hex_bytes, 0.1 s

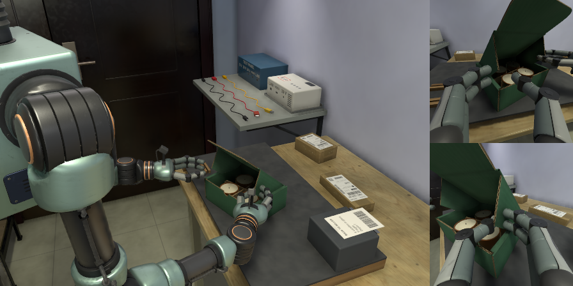R 107 612 840, 29 7 95, 96 -1 -29, 3, tips 0 -10 145, 12 11 147, -12 10 146. L -65 606 964, 99 8 12, 12 0 -99, 34, tips 0 26 146, 12 -25 147, -12 -25 146. Base. Camera 772, -1 47 88, 100 3 0

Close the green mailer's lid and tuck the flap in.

800800800800800800FFF8008008008008008008008008008687D27EC7987C58188518008208008007E08008007E0800800800800
